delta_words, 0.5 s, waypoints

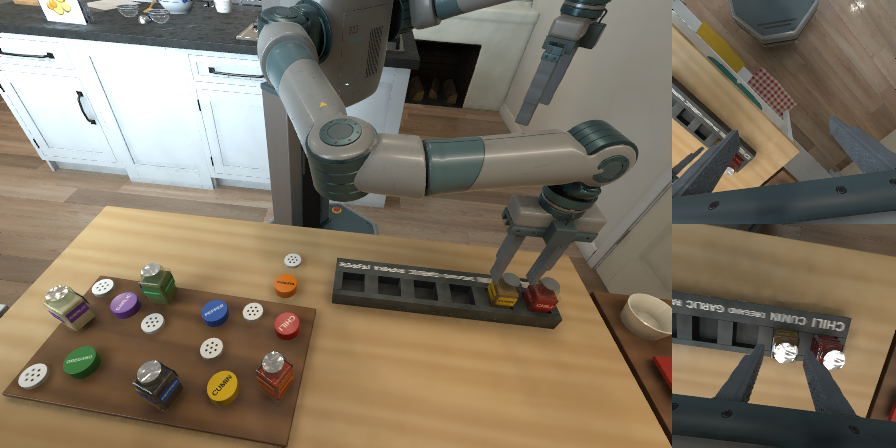R 359 479 395, 0 100 0, 100 0 -10, 57. L 424 275 668, 0 100 0, 65 0 76, 128. Base. Camera 593, 4 68 73, 100 -5 0

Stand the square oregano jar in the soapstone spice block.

R left 134 up 41 near 1 tipaway 0 L left 1 tipaway 0 B500500500
